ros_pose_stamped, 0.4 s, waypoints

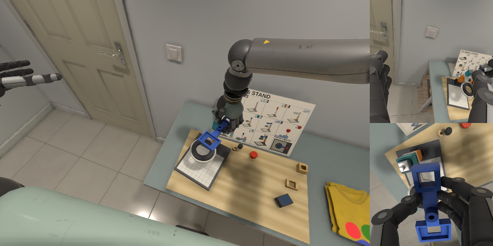R 558 -31 1074, 1 -1 -100, -47 -88 1, 19, tips 0 -21 144, 23 20 146, 0 15 146, -23 15 146. L 398 489 1336, 88 -30 -36, -23 -95 23, 126, tips 0 76 145, 23 -74 147, 0 -74 147, -23 -74 147. Base. Camera 125 21 1632, 58 15 -80, 25 -97 0
right_pose: {position: {x: 0.5584, y: -0.0310, z: 1.0743}, orientation: {x: 0.970, y: -0.244, z: 0.008, w: 0.005}}
right_gripper: {position: 0.0185}
right_thumb: {thumb_x: 0.0000, thumb_y: -0.0214, thumb_z: 0.1440}
right_index: {index_x: 0.0230, index_y: 0.0203, index_z: 0.1458}
right_middle: {middle_x: 0.0000, middle_y: 0.0148, middle_z: 0.1461}
right_ring: {ring_x: -0.0230, ring_y: 0.0152, ring_z: 0.1463}
left_pose: {position: {x: 0.3981, y: 0.4885, z: 1.3355}, orientation: {x: 0.825, y: -0.032, z: 0.540, w: 0.161}}
left_gripper: {position: 0.1261}
left_thumb: {thumb_x: 0.0000, thumb_y: 0.0758, thumb_z: 0.1449}
left_index: {index_x: 0.0230, index_y: -0.0741, index_z: 0.1465}
left_middle: {middle_x: 0.0000, middle_y: -0.0741, middle_z: 0.1465}
left_ring: {ring_x: -0.0230, ring_y: -0.0741, ring_z: 0.1465}
base: {forward: 0.0000, left: 0.0000, turn_left: 0.000}

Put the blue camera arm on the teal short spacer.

right_pose: {position: {x: 0.5815, y: 0.0055, z: 1.0718}, orientation: {x: 0.986, y: -0.166, z: 0.015, w: 0.002}}
right_gripper: {position: 0.0036}
right_thumb: {thumb_x: 0.0000, thumb_y: -0.0029, thumb_z: 0.1367}
right_index: {index_x: 0.0230, index_y: 0.0095, index_z: 0.1420}
right_middle: {middle_x: 0.0000, middle_y: 0.0040, middle_z: 0.1421}
right_ring: {ring_x: -0.0230, ring_y: 0.0051, ring_z: 0.1428}
left_pose: {position: {x: 0.3981, y: 0.4890, z: 1.3354}, orientation: {x: 0.826, y: -0.032, z: 0.540, w: 0.161}}
